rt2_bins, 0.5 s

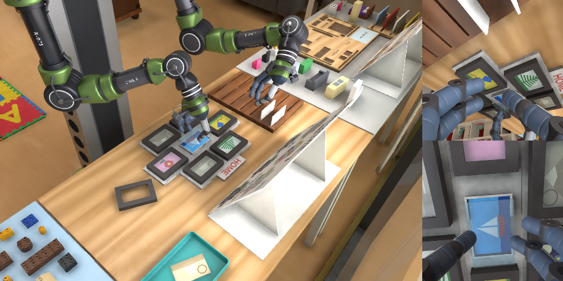R 409 -5 62, -4 -1 -100, -100 3 4, 41, tips 0 -26 146, 12 39 147, -12 25 149. L 508 199 132, -34 -37 -87, 74 -67 0, 19, tips 0 19 146, 12 -17 147, -12 -17 146. Base. Camera 924 -624 839, -41 57 -71, 79 61 4

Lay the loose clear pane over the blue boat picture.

0 130 129 116 146 115 129 202 128 128 128 128 128 128 128 128 128 128 128 128 128 128 128 215 128 128 128 128 128 128 128 128 128 128 128 128
